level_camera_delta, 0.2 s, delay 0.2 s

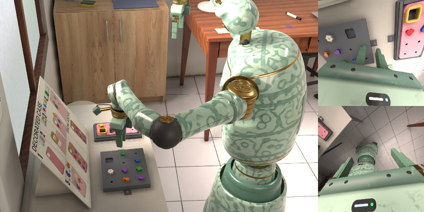R 99 664 1581, 0 100 0, 26 0 97, 110. L -113 922 1148, -1 100 0, 24 0 97, 28. Base. Camera 984, 2 55 83, 100 -3 0

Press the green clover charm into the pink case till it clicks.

R500500500500500500500 L524500463500466500500
